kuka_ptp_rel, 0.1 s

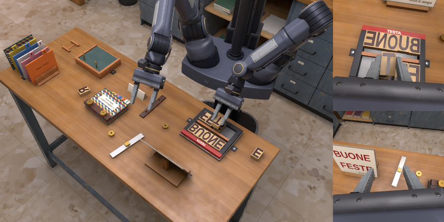R joints -16 21 -8 96 135 -26 36, 614 -198 217, 71 0 -70, 0 -100 -1, 62. L joints -8 27 20 129 72 -32 105, 457 66 77, 63 -14 -76, -20 -98 1, 31. Torso joints 494. Base. Camera 1305 213 1143, -58 -26 -77, -41 91 0

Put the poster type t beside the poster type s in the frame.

L: PTP_REL {A1 2.07, A2 -1.06, A3 -0.80, A4 0.43, A5 -2.07, A6 2.54, A7 -0.75}
L: GRIP(22.6)
